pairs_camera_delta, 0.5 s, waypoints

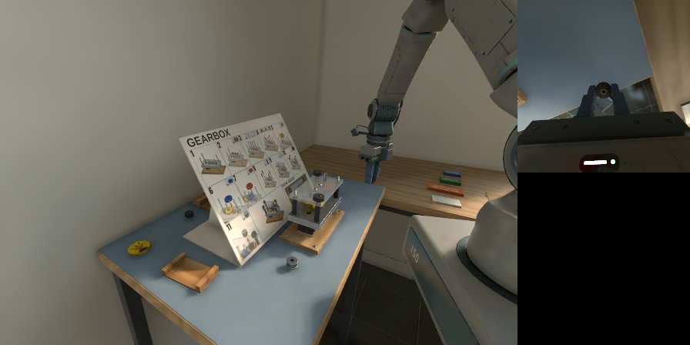R 377 21 806, 1 93 37, 82 -22 52, 24. Base. Camera 1231, -1 -93 -37

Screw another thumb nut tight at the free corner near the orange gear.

position x=-54 y=-22 z=-65 rotation rx=-0.5 ry=-49.0 rz=-19.6 grip=-23
